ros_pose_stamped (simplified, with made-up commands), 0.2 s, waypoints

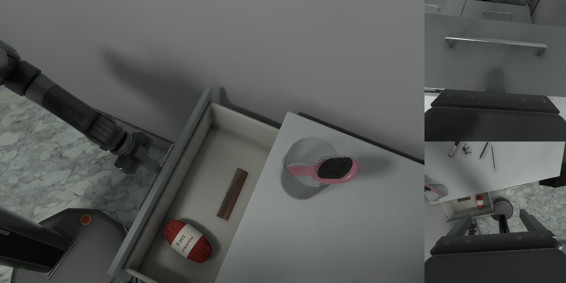R 590 86 768, 0 0 -100, 0 -100 0, 110. L 252 407 163, 69 8 -72, -12 99 0, 0. Camera 562 186 1219, -20 33 -92, 85 52 1
right_pose: {position: {x: 0.5904, y: 0.0864, z: 0.7677}, orientation: {x: 1.000, y: 0.000, z: 0.000, w: 0.001}}
right_gripper: {position: 0.1100}
left_pose: {position: {x: 0.2521, y: 0.4075, z: 0.1633}, orientation: {x: -0.055, y: 0.925, z: 0.023, w: 0.376}}
left_gripper: {position: 0.0000}

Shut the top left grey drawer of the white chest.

right_pose: {position: {x: 0.5934, y: 0.0854, z: 0.7655}, orientation: {x: 1.000, y: 0.000, z: 0.000, w: 0.001}}
left_pose: {position: {x: 0.2869, y: 0.4117, z: 0.1645}, orientation: {x: -0.054, y: 0.923, z: 0.022, w: 0.381}}
left_gripper: {position: 0.0001}
